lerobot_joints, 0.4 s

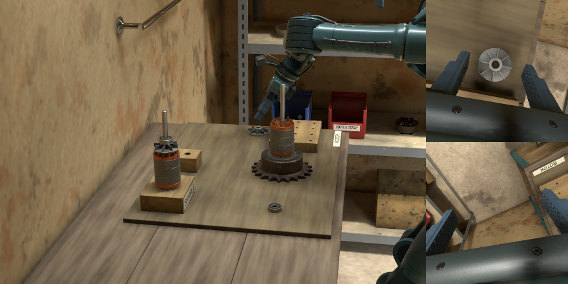R joints 147 54 -107 124 -47 98 -113, 290 -202 1194, 0 0 -100, 0 100 0, 110. L joints 91 9 -113 83 -120 71 101, 567 31 897, 51 15 -85, 28 -96 0, 69. Torso joints 411. Base. Camera -180 1789 1579, 42 -82 -38, -89 -45 -2
{"right_j1.pos": 147.2, "right_j2.pos": 54.0, "right_j3.pos": -107.5, "right_j4.pos": 123.6, "right_j5.pos": -46.7, "right_j6.pos": 97.6, "right_j7.pos": -112.8, "right_grip.pos": 100, "left_j1.pos": 91.4, "left_j2.pos": 9.1, "left_j3.pos": -112.8, "left_j4.pos": 82.8, "left_j5.pos": -119.5, "left_j6.pos": 70.7, "left_j7.pos": 101.0, "left_grip.pos": 63, "t1.pos": 411.2, "forward.pos": 0.0, "left.pos": 0.0, "turn_left.pos": 0.0}

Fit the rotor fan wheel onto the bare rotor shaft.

{"right_j1.pos": 147.2, "right_j2.pos": 54.0, "right_j3.pos": -107.5, "right_j4.pos": 123.6, "right_j5.pos": -46.7, "right_j6.pos": 97.6, "right_j7.pos": -112.8, "right_grip.pos": 100, "left_j1.pos": 91.0, "left_j2.pos": 8.7, "left_j3.pos": -113.1, "left_j4.pos": 82.3, "left_j5.pos": -120.3, "left_j6.pos": 69.9, "left_j7.pos": 100.6, "left_grip.pos": 63, "t1.pos": 411.2, "forward.pos": 0.0, "left.pos": 0.0, "turn_left.pos": 0.0}
